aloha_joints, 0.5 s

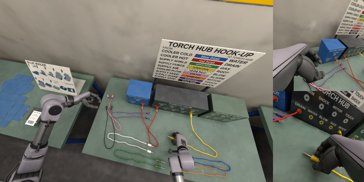R joints -42 -1 111 -17 -31 37, 231 -284 19, 8 11 -99, 92 -40 3, 23, tips 15 28 124, 22 66 125, 5 66 125, -11 40 66, -27 38 59. L joints 0 42 122 77 -74 27, 422 243 279, -29 -63 -72, -95 27 14, 23, tips 15 -28 124, 22 -66 125, 5 -66 125, -11 -40 66, -27 -38 59. Torso joints 631. Base. Head 0 64. Camera 222 0 873, 44 0 -90, 0 -100 0
[-0.002, 0.738, 2.136, 1.343, -1.295, 0.478, 0.24, 0.015, -0.028, 0.124, 0.022, -0.066, 0.125, 0.005, -0.066, 0.125, -0.011, -0.040, 0.066, -0.027, -0.038, 0.059, -0.741, -0.018, 1.945, -0.301, -0.547, 0.645, 0.24, 0.015, 0.028, 0.124, 0.022, 0.066, 0.125, 0.005, 0.066, 0.125, -0.011, 0.040, 0.066, -0.027, 0.038, 0.059, 0.631, 0.000, 0.000, 0.000, 0.000, 1.116]

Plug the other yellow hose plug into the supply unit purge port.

[-0.001, 0.738, 2.135, 1.344, -1.295, 0.478, 0.24, 0.015, -0.028, 0.124, 0.022, -0.066, 0.125, 0.005, -0.066, 0.125, -0.011, -0.040, 0.066, -0.027, -0.038, 0.059, -0.734, -0.018, 1.924, -0.309, -0.533, 0.654, 0.15, 0.015, 0.032, 0.124, 0.021, 0.060, 0.125, 0.005, 0.061, 0.125, -0.012, 0.040, 0.066, -0.027, 0.038, 0.059, 0.631, 0.000, 0.000, 0.000, 0.001, 1.116]
